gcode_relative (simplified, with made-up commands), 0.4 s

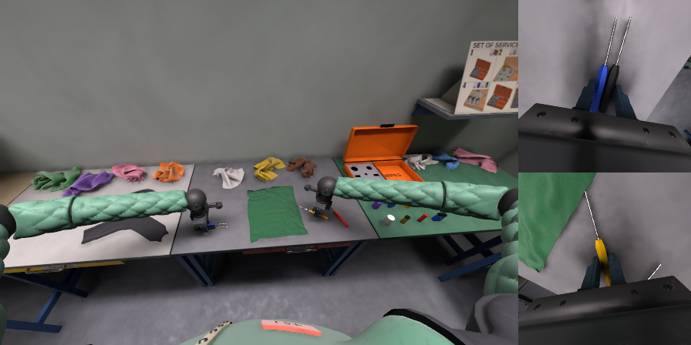R 604 -344 814, 0 0 -100, 82 -57 0, 17. L 580 209 815, -1 0 -100, -100 0 1, 34. Base. Head -5 44. Camera 145 -8 1582, 71 -6 -70, -9 -100 0

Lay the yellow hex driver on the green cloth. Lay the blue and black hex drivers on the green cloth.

T1 G91 G1 X-0.1 Y0.3 Z0.3 A0.0 B-0.4 C0.0 S11.6
T2 G91 G1 X0.0 Y0.5 Z-0.3 A0.2 B-0.3 C0.0 S27.3
